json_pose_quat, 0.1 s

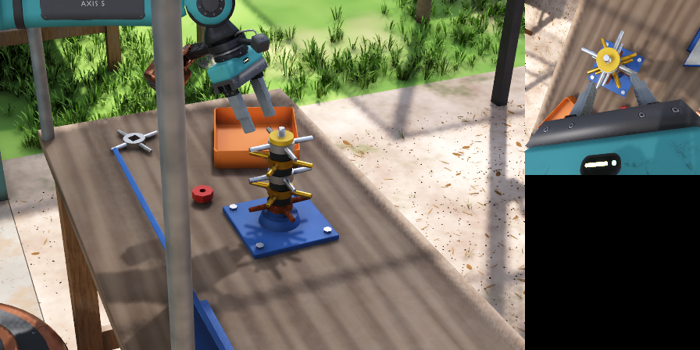R 653 -247 218, 27 -36 -90, -80 -60 0, 61. Camera 103 -1528 951, 34 78 -52, 92 -40 1
{"arm": {"position": [0.653, -0.247, 0.218], "rotation": [0.102, 0.870, -0.438, 0.204], "gripper": 0.061}}

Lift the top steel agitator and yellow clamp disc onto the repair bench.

{"arm": {"position": [0.680, -0.281, 0.218], "rotation": [0.114, 0.880, -0.383, 0.257]}}
